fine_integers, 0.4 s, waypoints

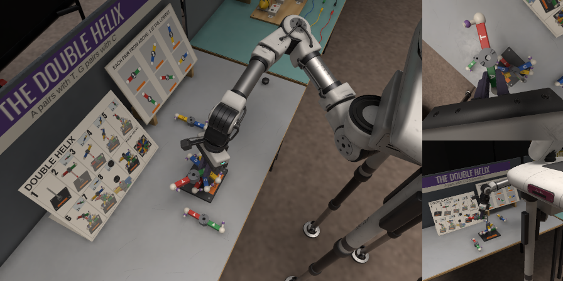R 611 216 971, 14 22 -96, 84 -55 0, 15. Base. Camera 386 610 1803, 26 -50 -83, -89 -45 0
61105,21573,97066,-26338,-14181,-3523,1506,0,0,0

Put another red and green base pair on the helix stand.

60519,17937,99972,-29525,-7565,-3847,7,-50,43,0
